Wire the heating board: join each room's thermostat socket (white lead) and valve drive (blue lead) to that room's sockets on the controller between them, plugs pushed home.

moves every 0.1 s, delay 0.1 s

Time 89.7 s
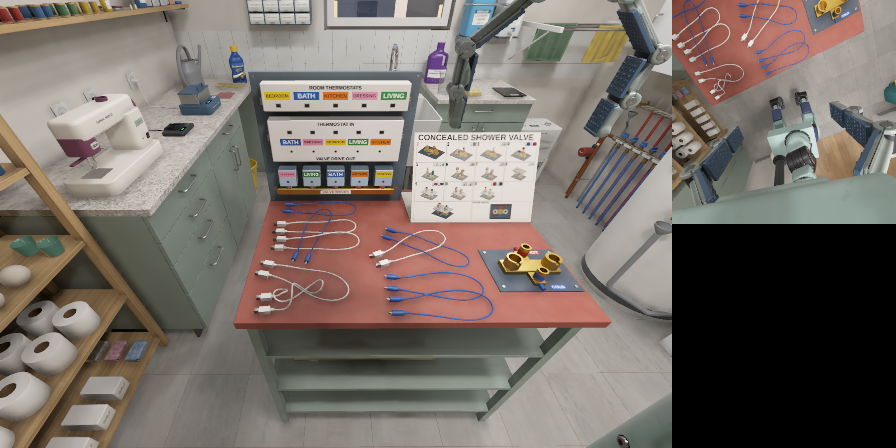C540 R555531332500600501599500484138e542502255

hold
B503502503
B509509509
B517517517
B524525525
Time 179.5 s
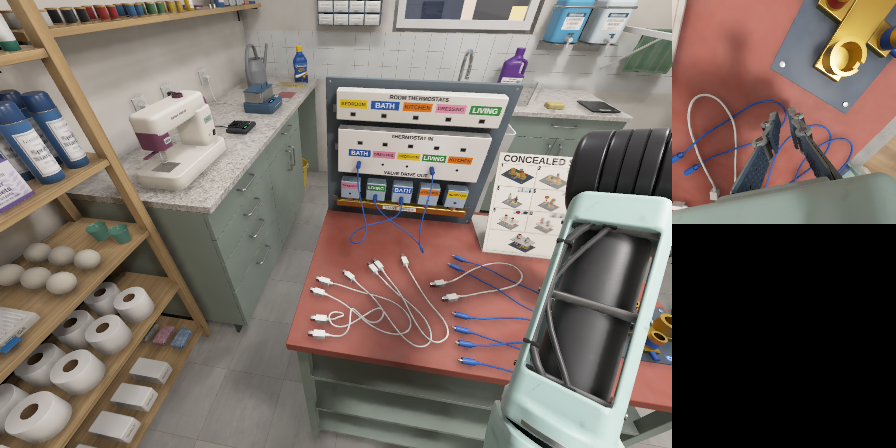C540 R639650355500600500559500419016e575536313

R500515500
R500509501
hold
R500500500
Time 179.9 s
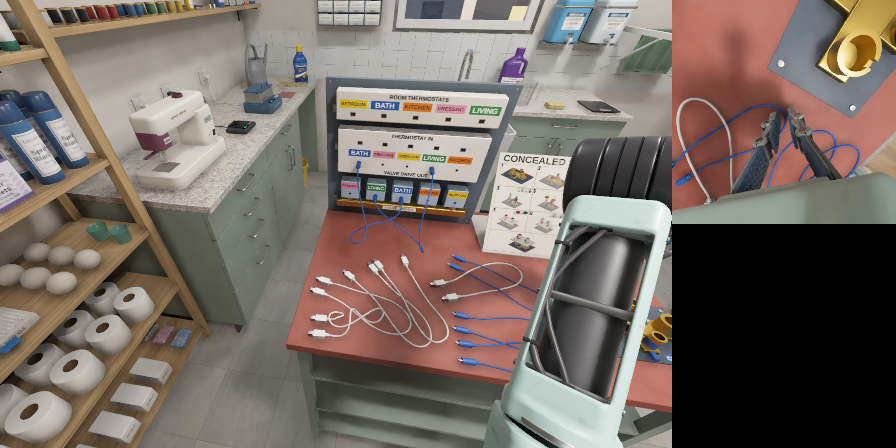C540 R639654355500600500558500419016e576538314

hold
R500500500500500500484
hold
hold
hold
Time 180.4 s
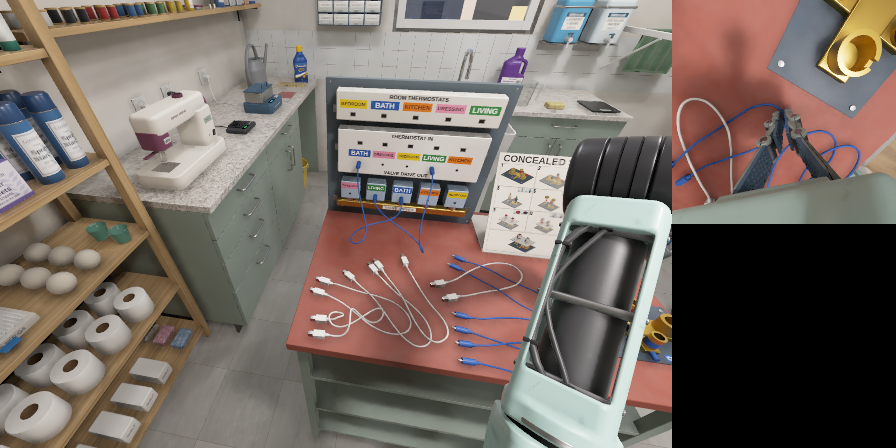C540 R639654355500600500558500419004e576538314

hold
hold
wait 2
R499491500500500499500
R498481501501500499500
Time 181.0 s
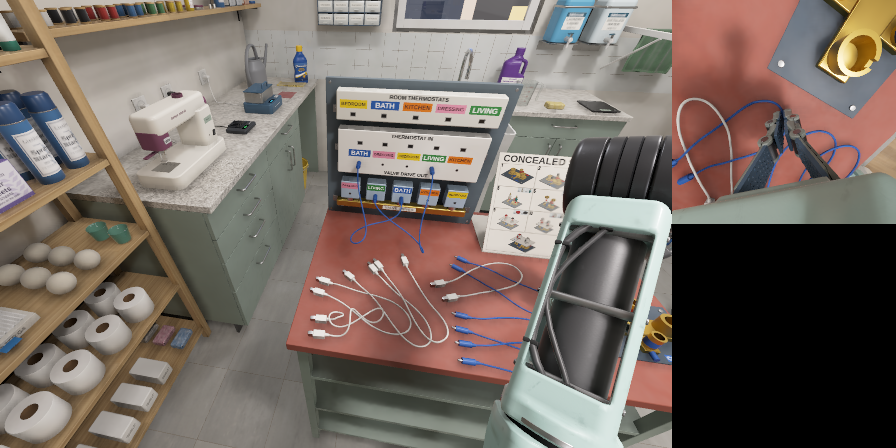C540 R639654354500600500558500419004e575537314

R497475502502500499500
R496473504502500499500e488486493
R493470505502500499500e486485493
R491468506503500499500
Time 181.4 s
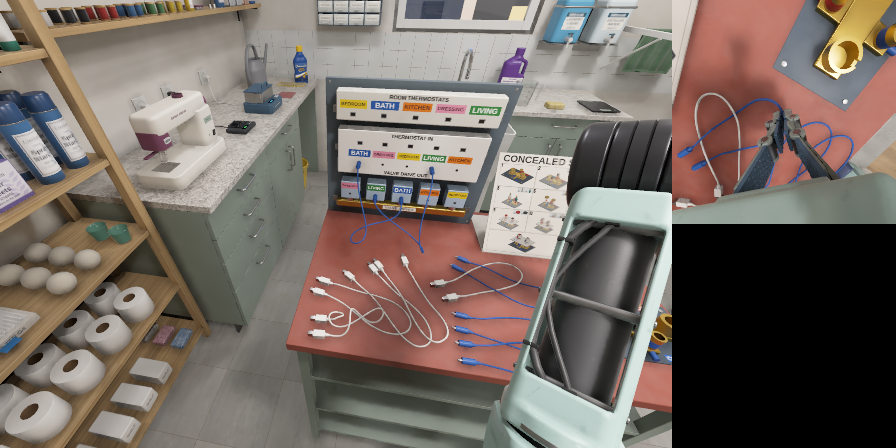C540 R638642356502600503558501419004e570530310

R491467507503500499500
R491465507503500499500
R490463508503500498500
R488461508503500498500
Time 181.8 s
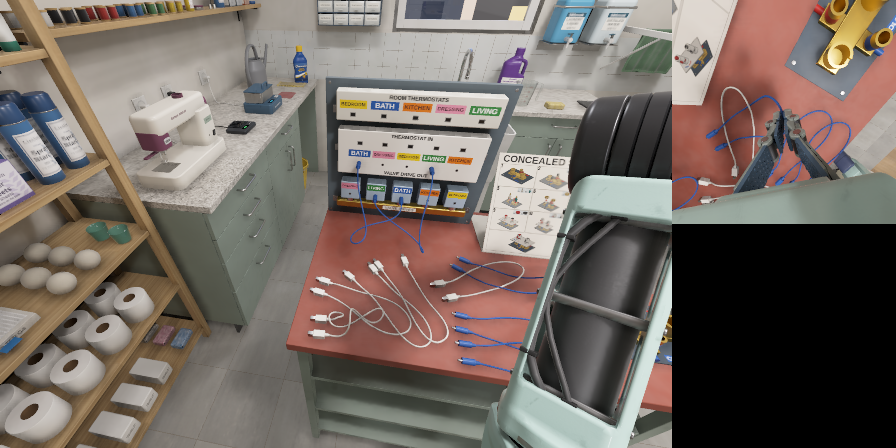C540 R634627359504600508559504419004e564523304

R488461509503500498500
R487462510503500499500
R486461512503500499500
R485460513503500498500
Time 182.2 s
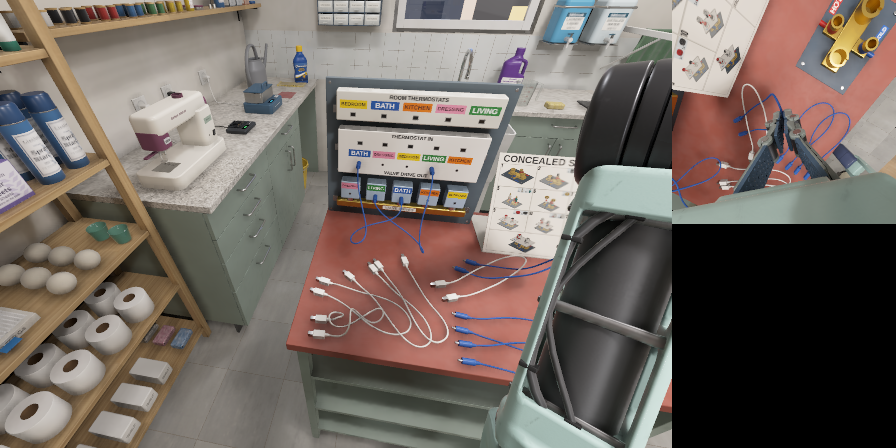C540 R628610363507599513559506419004e558517298

R484460512503500498500
R485462512504500498500
R486463511504500498500
R486462511503500499500
